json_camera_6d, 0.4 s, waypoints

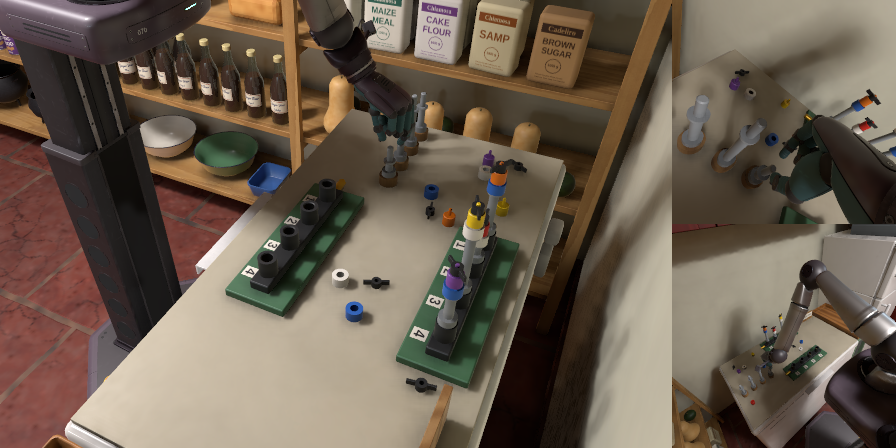R 107 -167 1129, 3 76 65, 90 26 -35, 11, tips 15 29 124, 15 66 125, 6 43 74, -10 40 66, -21 39 59. Base. Camera 739, 0 -75 -66
{"arm": {"position": [0.107, -0.167, 1.129], "rotation": [0.435, -0.595, 0.675, 0.900, 0.263, -0.348], "gripper": 0.011, "thumb": [0.015, 0.029, 0.124], "index": [0.015, 0.066, 0.125], "middle": [0.006, 0.043, 0.074], "ring": [-0.010, 0.040, 0.066], "little": [-0.021, 0.039, 0.059]}, "base": [0.000, 0.000, 0.000]}

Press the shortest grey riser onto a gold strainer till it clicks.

{"arm": {"position": [0.106, -0.146, 1.147], "rotation": [0.435, -0.596, 0.675, 0.900, 0.263, -0.348], "gripper": 0.011, "thumb": [0.015, 0.029, 0.124], "index": [0.015, 0.066, 0.125], "middle": [0.006, 0.043, 0.074], "ring": [-0.010, 0.040, 0.066], "little": [-0.021, 0.039, 0.059]}, "base": [0.000, 0.000, 0.000]}
